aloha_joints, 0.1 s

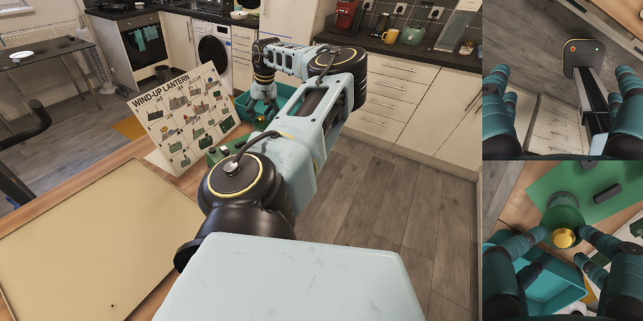R joints 71 126 -90 67 -75 75 110, 74 -769 185, 2 -9 -100, 98 18 0, 35, tips 18 -25 131, 19 26 131, -19 21 131, -19 -21 131. L joints 125 68 -94 129 -61 104 -26, 328 226 344, 0 0 -100, 0 -100 0, 112, tips 19 66 131, 19 -66 131, -19 -66 131, -19 66 131. Torso joints 798. Base. Head -83 44. Camera 61 -83 623, 9 -71 -69, -99 -12 0
[2.183, 1.184, -1.636, 2.247, -1.068, 1.809, -0.453, 1.00, 0.019, 0.066, 0.131, 0.019, -0.066, 0.131, -0.019, -0.066, 0.131, -0.019, 0.066, 0.131, 1.245, 2.193, -1.577, 1.175, -1.317, 1.311, 1.922, 0.31, 0.018, -0.025, 0.131, 0.019, 0.026, 0.131, -0.019, 0.021, 0.131, -0.019, -0.021, 0.131, 0.798, 0.000, 0.000, 0.000, -1.450, 0.767]

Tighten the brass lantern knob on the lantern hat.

[2.184, 1.184, -1.636, 2.247, -1.067, 1.810, -0.453, 1.00, 0.019, 0.066, 0.131, 0.019, -0.066, 0.131, -0.019, -0.066, 0.131, -0.019, 0.066, 0.131, 1.317, 2.190, -1.578, 1.154, -1.314, 1.353, 1.221, 0.30, 0.018, -0.024, 0.131, 0.019, 0.026, 0.131, -0.019, 0.024, 0.131, -0.019, -0.024, 0.131, 0.798, 0.000, 0.000, 0.000, -1.448, 0.766]
